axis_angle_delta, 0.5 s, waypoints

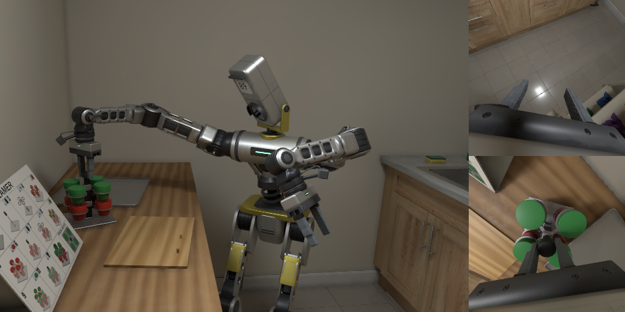R 439 -558 175, 0 0 -100, -14 -99 0, 32. L 571 299 179, 11 58 -81, 98 -19 0, 72. Base. Camera 1516 440 607, -90 -36 -24, -38 92 4

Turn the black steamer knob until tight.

right position: 0.0 0.0 -0.5; rotation: 0.00 0.01 -1.00 63.5; gripper: 0.0
left position: 0.1 0.0 0.0; rotation: 0.05 0.17 -0.98 0.5
